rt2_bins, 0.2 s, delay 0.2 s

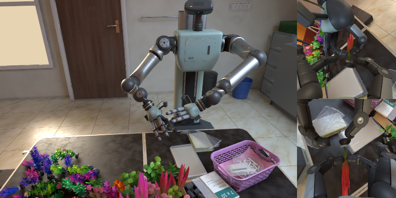R 619 -277 83, 40 57 -71, 89 -41 17, 3, tips 0 -14 128, 23 77 145, 0 7 130, -23 78 145. L 610 -250 123, 8 -85 -53, -68 35 -65, 40, tips 0 30 129, 23 -102 129, 0 -28 131, -23 -102 129. Camera 1494 -404 673, -91 3 -42, 5 100 -3

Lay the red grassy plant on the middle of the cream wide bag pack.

0 128 128 128 128 128 128 255 128 128 128 128 128 128 128 128 128 128 128 128 134 123 120 126 123 128 173 128 128 128 128 128 128 128 128 128 128 128 128
